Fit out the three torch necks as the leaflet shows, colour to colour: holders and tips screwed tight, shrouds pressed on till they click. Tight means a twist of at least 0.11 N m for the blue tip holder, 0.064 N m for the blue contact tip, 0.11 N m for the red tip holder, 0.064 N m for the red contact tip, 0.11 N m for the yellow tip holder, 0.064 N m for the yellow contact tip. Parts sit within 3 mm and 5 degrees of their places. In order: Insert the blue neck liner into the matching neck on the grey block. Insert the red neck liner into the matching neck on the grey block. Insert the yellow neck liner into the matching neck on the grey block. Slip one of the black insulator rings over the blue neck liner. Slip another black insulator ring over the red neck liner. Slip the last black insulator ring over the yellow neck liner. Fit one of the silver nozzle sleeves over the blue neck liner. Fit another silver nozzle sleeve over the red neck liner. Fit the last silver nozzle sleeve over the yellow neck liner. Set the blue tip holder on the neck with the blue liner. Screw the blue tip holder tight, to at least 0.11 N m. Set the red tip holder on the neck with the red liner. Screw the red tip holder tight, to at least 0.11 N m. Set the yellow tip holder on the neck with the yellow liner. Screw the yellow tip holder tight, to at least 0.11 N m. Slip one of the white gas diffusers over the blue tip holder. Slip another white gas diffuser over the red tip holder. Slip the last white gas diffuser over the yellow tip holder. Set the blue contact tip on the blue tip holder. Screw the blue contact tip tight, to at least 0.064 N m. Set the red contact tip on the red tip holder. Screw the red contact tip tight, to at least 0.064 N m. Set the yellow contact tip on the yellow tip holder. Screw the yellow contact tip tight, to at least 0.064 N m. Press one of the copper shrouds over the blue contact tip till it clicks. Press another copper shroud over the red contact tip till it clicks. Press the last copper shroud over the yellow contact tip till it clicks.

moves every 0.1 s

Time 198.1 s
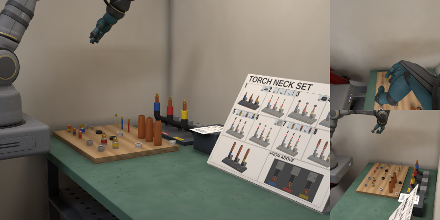C511 R435515623444571457484541590015t514520591i514558591m505537563e404474574

B502501491
B502501491
B502502492
B502501492
B502501493
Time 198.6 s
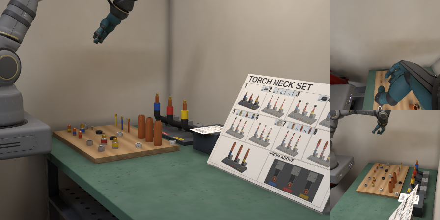C511 R438515622443571459486541590015t514520591i514558591m505537563e406474574

B501501494
B501501496
B501501496
hold
hold
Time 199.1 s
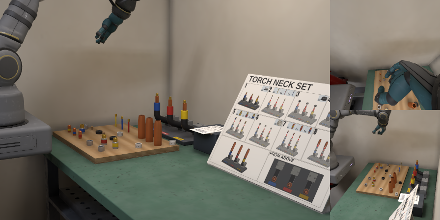C511 R440515621442571460488541590015t514520591i514558591m505537563e407474574

hold
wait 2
R502499503500501499500
R504501507501502497500
R508512515502504494500
R511526522504507490500
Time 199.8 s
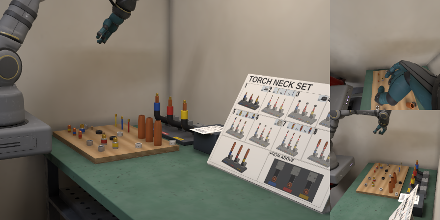C511 R441516623443573462491540591015t514520591i514558591m505537563e407474575

R513538528505510487500
R514544530505512484500
R513546529506513482500
R513545528506514481500
R512544526507514481500
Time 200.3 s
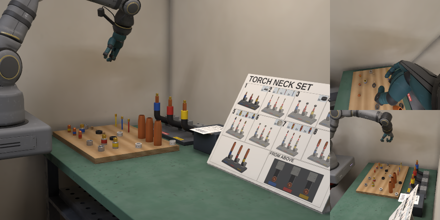C511 R447534636456586476514534593015t514520591i514558591m505537563e404474576

R512544525507514481500
R511545525507513481500
R511546525506513480500
R510547525506514480500
R510549525506514481500
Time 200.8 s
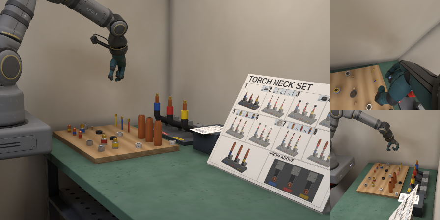C511 R452553648478597490539518590015t514520591i514558591m505537563e401474579

R510553525507513481500
R511556525506512483500
R510558522505509486500
R509556519503506491500
R507547512
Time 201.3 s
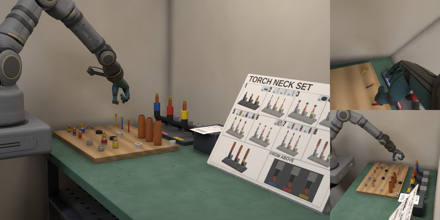C511 R457577658498600499555501583015t514520591i514558591m505537563e405481589

R504535507
R502520502
hold
hold
hold
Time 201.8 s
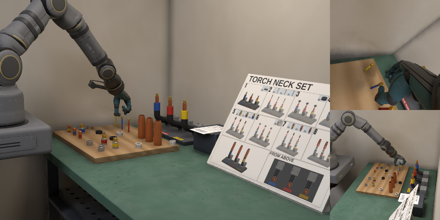C511 R458586660500600500556500583015t514520591i514558591m505537563e410486591

R500505499t501503500i500498501
R500509499500501500500t501505500i500496501
R500511499i501495501
R501508499i500495500
Ri501494500
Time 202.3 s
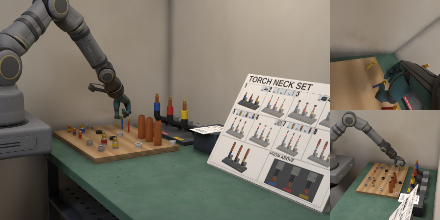C511 R458589660500600500557500582009t515524591i515555592m505537563e411488592

Rt500501500i501494500
Rt500502500i501494500
R500500500t500503500i501494500
Rt500503500i500494500
Rt500503500i500495499
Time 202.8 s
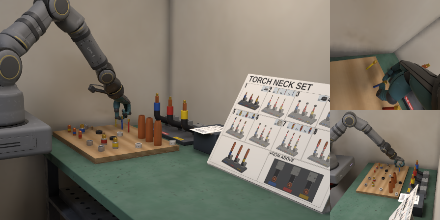C511 R458590660500600500557500582001t515527591i516546593m505537563e411488592

Rt500500499i500499499
Rt500502498i501497497m500500499
Rt500505497i501495496m500500497
R501498499t501505497
R501492499t501506498i501494498m500500497
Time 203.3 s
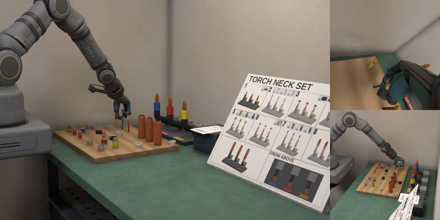C511 R458590660500600500557500582000t515529590i516543590m505537561e411488592

R501484499i501496499m500500497
R501476499t500502500i500498500
R503469500t500502500m500500497
R511460503500502500500t500503499i500498499
R516460505t500504499m500500497e479494504
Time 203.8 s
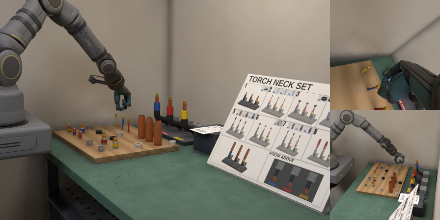C511 R458582660500600500557500582000t515531589i516540590m505537557e406484591

R513472504500502500500t501505498i501497498
Rt501506498i501496498m500500498
Rm500501498
Rt500502499i499499499
Rt500501500i498500500
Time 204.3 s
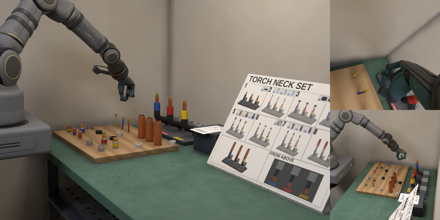C511 R462573661500600500558500581000t515533590i519540590m505538553e402483592

Rt500499502i497502503
Rt501492508i498512510m500499502
Rt499476514i497532515m500499505
Rt497466513i496542511m500501506
Rt499466506i497537503m500501506
